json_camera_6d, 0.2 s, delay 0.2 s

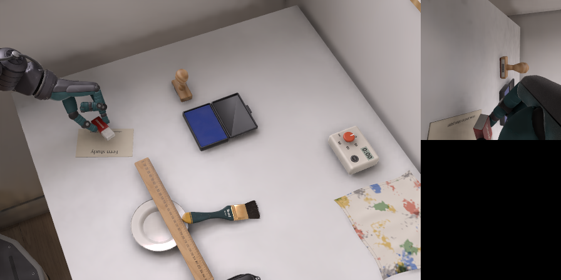R -250 -38 1267, 44 83 34, 74 -55 40, 1, tips 16 33 122, 16 65 122, 7 33 70, -8 29 64, -17 31 57. Camera 1103, 4 -54 -84
{"arm": {"position": [-0.250, -0.038, 1.267], "rotation": [-0.516, -0.078, 0.853, 0.738, -0.546, 0.396], "gripper": 0.001, "thumb": [0.016, 0.033, 0.122], "index": [0.016, 0.065, 0.122], "middle": [0.007, 0.033, 0.070], "ring": [-0.008, 0.029, 0.064], "little": [-0.017, 0.031, 0.057]}}

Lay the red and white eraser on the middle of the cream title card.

{"arm": {"position": [-0.252, -0.011, 1.283], "rotation": [-0.518, -0.091, 0.850, 0.742, -0.541, 0.394], "gripper": 0.000, "thumb": [0.017, 0.039, 0.120], "index": [0.017, 0.059, 0.121], "middle": [0.007, 0.032, 0.070], "ring": [-0.009, 0.029, 0.062], "little": [-0.016, 0.030, 0.058]}}
